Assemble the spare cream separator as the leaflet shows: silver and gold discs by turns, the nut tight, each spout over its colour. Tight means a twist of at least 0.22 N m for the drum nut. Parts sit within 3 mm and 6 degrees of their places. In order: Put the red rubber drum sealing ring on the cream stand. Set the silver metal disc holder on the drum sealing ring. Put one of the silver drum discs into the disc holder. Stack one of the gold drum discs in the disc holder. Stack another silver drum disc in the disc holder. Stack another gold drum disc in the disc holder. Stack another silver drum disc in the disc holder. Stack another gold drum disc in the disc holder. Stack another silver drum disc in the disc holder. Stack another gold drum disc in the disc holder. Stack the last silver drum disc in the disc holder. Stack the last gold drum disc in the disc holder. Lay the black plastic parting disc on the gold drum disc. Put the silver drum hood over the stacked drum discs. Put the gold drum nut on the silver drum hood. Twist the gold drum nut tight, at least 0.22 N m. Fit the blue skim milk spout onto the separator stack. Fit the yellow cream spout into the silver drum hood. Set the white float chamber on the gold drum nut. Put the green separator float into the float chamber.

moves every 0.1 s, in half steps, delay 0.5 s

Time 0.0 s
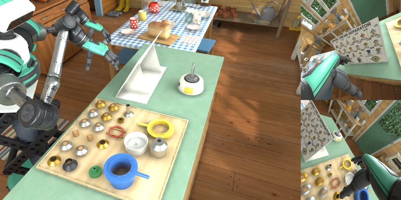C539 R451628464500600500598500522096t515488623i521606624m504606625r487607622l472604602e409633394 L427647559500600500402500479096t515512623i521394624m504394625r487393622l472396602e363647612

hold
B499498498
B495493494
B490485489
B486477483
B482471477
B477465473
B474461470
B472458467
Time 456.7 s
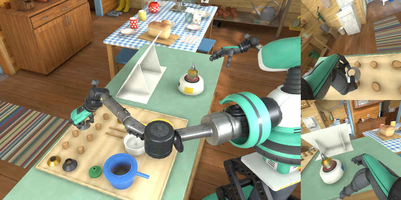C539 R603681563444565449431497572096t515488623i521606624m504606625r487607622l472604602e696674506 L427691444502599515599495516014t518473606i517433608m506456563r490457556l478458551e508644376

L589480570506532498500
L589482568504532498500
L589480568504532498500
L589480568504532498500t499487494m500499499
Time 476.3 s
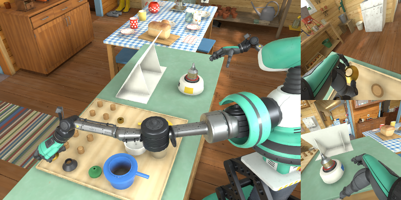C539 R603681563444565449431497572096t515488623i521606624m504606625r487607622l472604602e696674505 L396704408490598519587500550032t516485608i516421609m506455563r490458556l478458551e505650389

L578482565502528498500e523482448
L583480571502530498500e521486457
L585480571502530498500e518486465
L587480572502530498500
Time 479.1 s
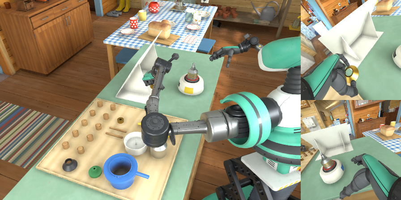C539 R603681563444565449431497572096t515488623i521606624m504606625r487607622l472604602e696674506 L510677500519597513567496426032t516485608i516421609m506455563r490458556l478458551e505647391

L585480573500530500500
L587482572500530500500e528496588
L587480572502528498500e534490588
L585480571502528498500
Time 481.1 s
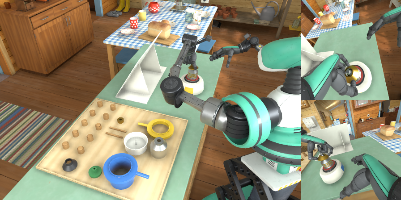C539 R603681563444565449431497572096t515488623i521606624m504606625r487607622l472604602e696674506 L563677543526595481510478403032t516485608i516421609m506455563r490458556l478458551e525650451

L500506498
L500506500
L500504500502500500500
L500502498506500502500
L500502496508500501500
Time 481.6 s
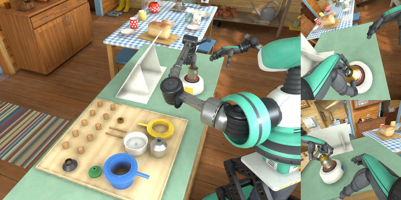C539 R603681563444565449431497572096t515488623i521606624m504606625r487607622l472604602e696674506 L563678543525595482511479403032t516485608i516421609m506455563r490458556l478458551e525651451

L502504496512500501500
L500504498514500501500e485504481
L500504500514500501500
L502504500512500501500
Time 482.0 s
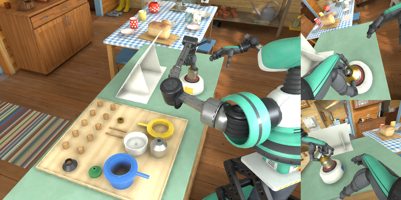C539 R603681563444565449431497572096t515488623i521606624m504606625r487607622l472604602e696674506 L563680543525595483511479403032t516485608i516421609m506455563r490458556l478458551e524651450

L502504498510500501500
hold
hold
hold
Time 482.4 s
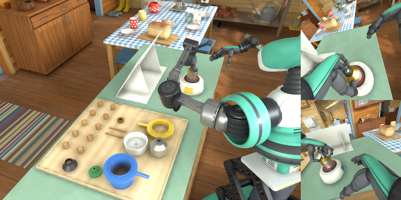C539 R603681563444565449431497572096t515488623i521606624m504606625r487607622l472604602e696674506 L563681543524597490511487401032t516485608i516421609m506455563r490458556l478458551e522653447

hold
Lt499493498i501507498
Lt500501500i500501500
Lt500501502i500499502
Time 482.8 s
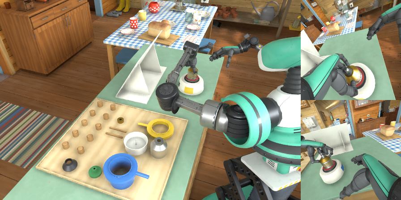C539 R602681563444565449431497572096t515488623i521606624m504606625r487607622l472604602e696674506 L563681543523597497511494401032t516485608i516421609m506454563r490458556l478458551e520654445

Lt500502503i500498503
Lt500503504i500497504
hold
hold
hold
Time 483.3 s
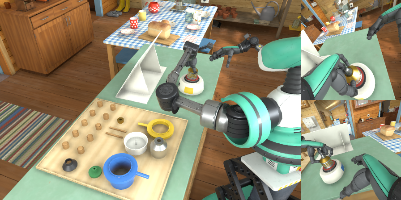C539 R602681563444565449431497572096t515488623i521606624m504606625r487607622l472604602e696674506 L563681543523597497511494401032t515485608i516421609m506455563r490458556l478458551e520654445

L500490500
L500472500
L500446500r500500501
L498426498m500501505r500502503l500502504
L481432481500496500500m500501506r500502506l500501503
L453466453500490502500m500500506l501503504
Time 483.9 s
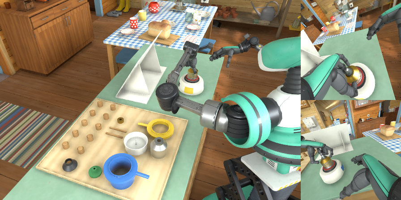C539 R602681563444565449431497572096t515488623i521606624m504606625r487607622l472604602e696674506 L563681543523597497511494401037t515488613i516418613m506455563r490458556l478458551e520654445

L429498429500484504500m500500506l501501504e451498423
L419510419500482504500m500501505r500500502l501501504e448500407
L418512417500484502500m500501504r500500502
L421516419498484502500r500500502
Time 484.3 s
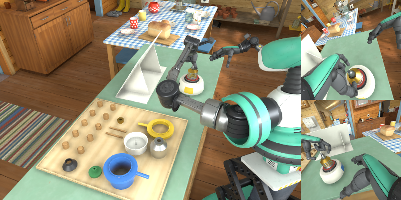C539 R603681563444565449431497572096t515488623i521606624m504606625r487607622l472604602e696674506 L563672543523597497511494401037t515488613i516418613m506455564r490459557l478459552e520650446

L421514419498484504500r500500502l500500501
L421514419498482504500r500500502
L421512419498482504500
L421514419498484502500
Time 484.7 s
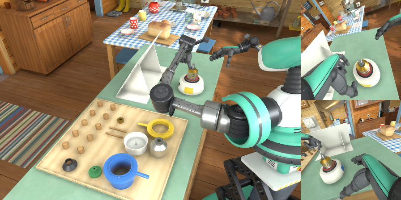C539 R602681563444565449431497572096t515488623i521606624m504606625r487607622l472604602e696673505 L550668531521598500521496402036t515488613i516418613m506456572r490460563l479461558e512649433

L421514419498484502500
L421514419498484504500
L423512419498484504500
L423512419498482504500
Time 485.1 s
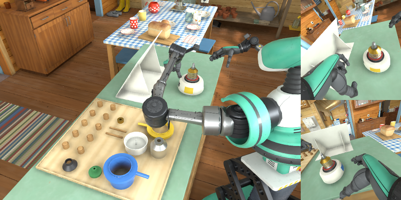C539 R603681563444565449431497572096t515488623i521606624m504606625r487607622l472604602e696674506 L533672515518598503533496406036t515488613i516418613m506456574r490460565l479461559e506650413

L421512421498482502500
L421514421496484502500
L421514421496484504500
L421514419498482504500e530488436
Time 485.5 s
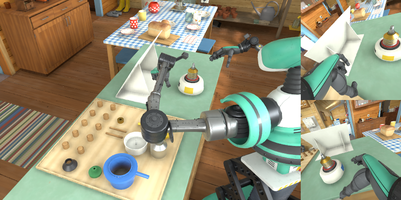C539 R603681563444565449431497572096t515488623i521606624m504606625r487607622l472604602e696674506 L517675498516599504544497410036t515488613i516418613m506456574r490460566l479461559e505647392

L421512419498482504500e530492442
L421512419498482502500e531488448
L421514419496484502500
L421514421498484504500
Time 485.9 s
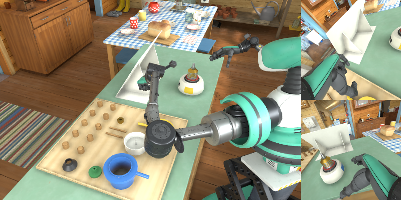C539 R603681563444565449431497572096t515488623i521606624m504606625r487607622l472604602e696674506 L500677482513599505555497416036t515488613i516418613m506456574r490460566l479461559e509642375

L421512421498482504500
L423514419498482504500
L421514419496482504500
L421512421496482504500e513500485
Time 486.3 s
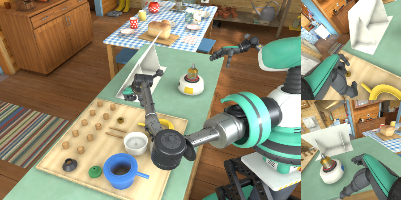C539 R603681563444565449431497572096t515488623i521606624m504606625r487607622l472604602e696673505 L483680466510599505565497424036t515488613i516418613m506456574r490460566l479461559e515639362

L421512421498482502500e507506489
L423514421498484502500
L421514419496484504500
L423514421496482504500
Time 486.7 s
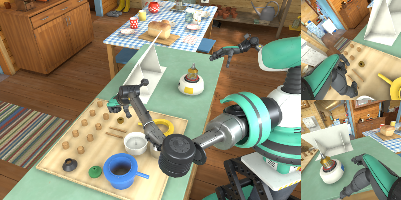C539 R603681563444565449431497572096t515488623i521606624m504606625r487607622l472604602e696674505 L469683452508600505573498431036t515488613i516418613m506456574r490460566l479461559e521637355

L421512421496482504500
L421514421496482504500
L421514421496482504500
L423512421496482502500
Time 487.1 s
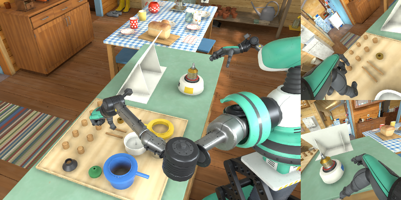C539 R603681563444565449431497572096t515488623i521606624m504606625r487607622l472604602e696673505 L450686434505600504581498442036t515488613i516418613m506456574r490460566l479461559e523637353

L425512425498484502500
L429512432498486504500
L447516449498488504500
L470522472
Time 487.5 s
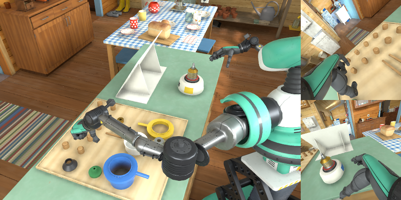C539 R603681563444565449431497572096t515488623i521606624m504606625r487607622l472604602e696673505 L433689417503600503588499452036t515488613i516418613m506456574r490460566l479461559e521637354

L489520489
hold
hold
L500498500498498500500
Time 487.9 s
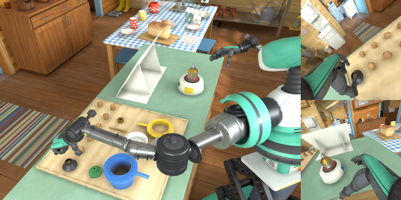C539 R603681563444565449431497572096t515488623i521606624m504606625r487607622l472604602e696673505 L417692402502600502593499463036t515488613i516418613m506456574r490460566l479461559e517640360

hold
hold
hold
Lt500501501i500499502m500500501
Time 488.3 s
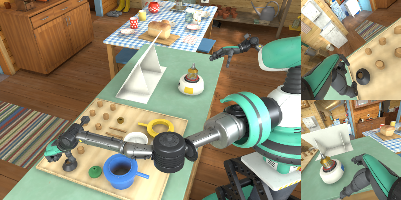C539 R603681563444565449431497572096t515488623i521606624m504606625r487607622l472604602e696673505 L413696398501600501594500465036t515488613i516418613m506456574r490460566l479461559e515641362

Lt501505505i501493507m499499511
Lt501513510i503485511m499490532
Lt498518509i504481508m499462546
Lt500518505i506486504m501441538
Lt500511501i503493501m501456518
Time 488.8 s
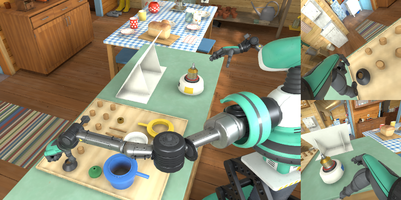C539 R603681563444565449431497572096t515488623i521606624m504606625r487607622l472604602e696673505 L413696398501600500594499466036t515488613i516418613m506456574r490460566l479461559e515641362

Li504498500m501475502
Lt500501500m500489499
hold
L504504504t499495501i501505500m500508500
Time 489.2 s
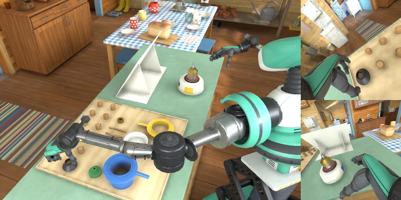C539 R603681563444565449431497572096t515488623i521606624m504606625r487607622l472604602e696673505 L413696398501600500594499466073t515504623i519399624m505435617r490460566l479461559e515641362

L511510511t499489501i500511500m500512500
L515518515t500487501i500510500m500512500
L513524513t500489501m500511500
L507526508i500507499m500512500
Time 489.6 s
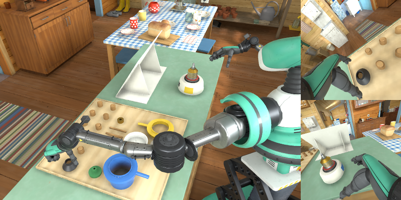C539 R603681563444565449431497572096t515488623i521606624m504606625r487607622l472604602e696673505 L413696398501600500594500466096t516512623i523396625m506396625r490460566l479461559e515641362

L502524504i500511500m500512500
L500516502t500498498i500511500m500505500
L502508500t500494499i500505500m500505500
Lt500491500i500505500
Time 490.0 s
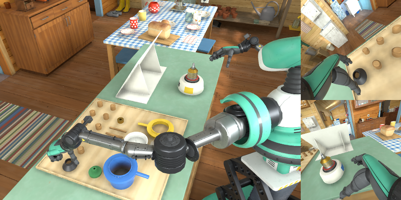C539 R603681563444565449431497572096t515488623i521606624m504606625r487607622l472604602e696673505 L415698400501600500594499466082t515504624i523407626m506406625r490460566l479461559e516640361

Lt500490500
Lt500494499i500506499m500504499
Lt500500499i500502500m500503500
Lt500497500i500505500m500505500
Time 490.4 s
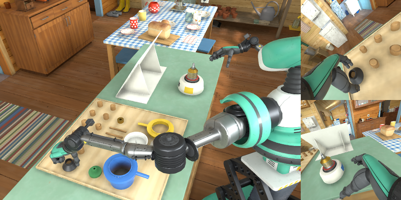C539 R602681563444565449431497572096t515488623i521606624m504606625r487607622l472604602e696673505 L416703401501600500594499466061t515495625i523419626m506420625r490460566l479461559e516641361

Lt500496500
Li500505500m500505500
Lt500495500i500505500m500505500
Lt500496500i500505500m500505500
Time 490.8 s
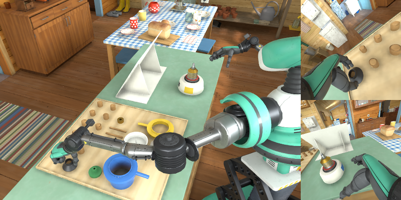C539 R603681563444565449431497572096t515488623i521606624m504606625r487607622l472604602e696673505 L416703401501600500594499466047t515485625i523423625m506423625r490460566l479461559e516641361

Lt500496500i500505500m500505500
Lt500496500i500505500m500505500
Lt500496500i500505500m500505500
Lt500496500i500505500m500505500
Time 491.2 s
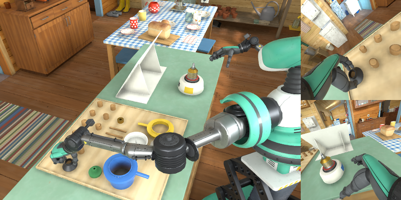C539 R603681563444565449431497572096t515488623i521606624m504606625r487607622l472604602e696673505 L416703401501600500594499466038t515482624i523429625m506429625r490460566l479461559e516641361

Lt500501500i500505500m501500500
Lt500494499i500502499m500502499
Lt501488497i499504498m500505497r500500497l500499498
Lm500505498l501500497
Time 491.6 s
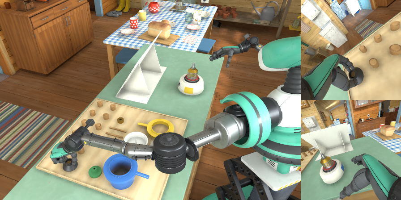C539 R603681563444565449431497572096t515488623i521606624m504606625r487607622l472604602e696673505 L416703401501600500594499466027t515477624i523435625m506435625r490460566l479461559e516641361

L500498500t501489498i499505499m500505498r500500497l501499497
L500490500r500500497l501499497
L500482500m500506498r500500497e504506496
L500468498r500500497l500500498
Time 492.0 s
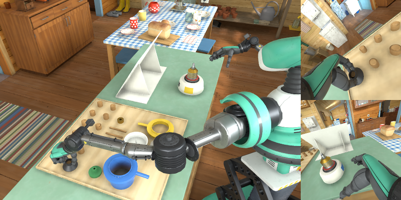C539 R603681563444565449431497572096t515488623i521606624m504606625r487607622l472604602e696673505 L416703401501600500594500466025t515477624i524438626m506436625r490460566l479461559e516641361

L500458498r500500497l500500498
L500458500
L500470500r500499498l500499498
L500484500
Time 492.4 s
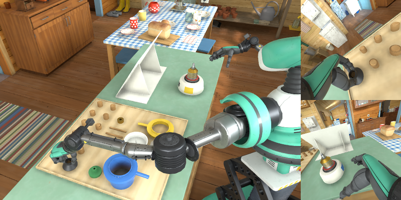C539 R602681563444565449431497572096t515488623i521606624m504606625r487607622l472604602e696673505 L416701401501600500594500466024t516476624i524437626m506436625r490460561l479460555e516641361

hold
L500498500r499499499l500499499
hold
L502498500
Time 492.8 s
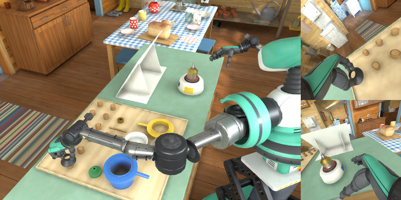C539 R603681563444565449431497572096t515488623i521606624m504606625r487607622l472604602e696674506 L416694401500600500594500466024t516476624i524437626m506437625r490460558l479460553e516641360

L511492509500504500500r500499499
L524486523500506500500
L545482545500510500500
L562482564502514500500
L575482573502516498500
L579482577500516498500t501487497i499506498r500499500
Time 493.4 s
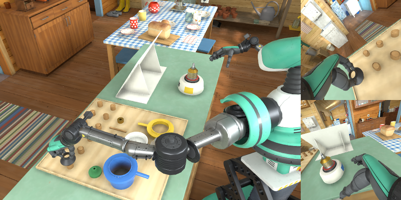C539 R603681563444565449431497572096t515488623i521606624m504606625r487607622l472604602e696674506 L416693401501600500594499466024t516476624i524437626m506437625r490459557l478458551e516640360

L579480579500518498500t501486497i499507498m499507498
L579482579502518498500t501485497
L579482579502518498500e504502496
L579480579500518498500m500507497
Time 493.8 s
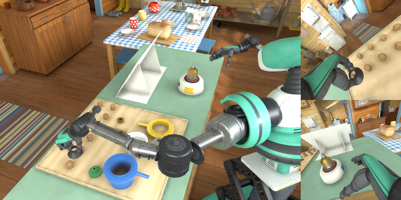C539 R602681563444565449431497572096t515488623i521606624m504606625r487607622l472604602e696674505 L424690409500600500592500460024t516476624i524437626m506437625r490458556l478458551e519638356

L577480581500518498500
L579482581500518498500
L579482579502518498500
L579480579502518498500
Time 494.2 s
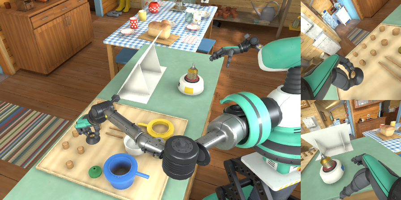C539 R603681563444565449431497572096t515488623i521606624m504606625r487607622l472604602e696674506 L441686425501600501586500449023t516475624i524438626m506437625r490457556l478458551e522636353

L577482579500518498500
L577482581500518498500
L579482581500518498500
L579482579502518498500
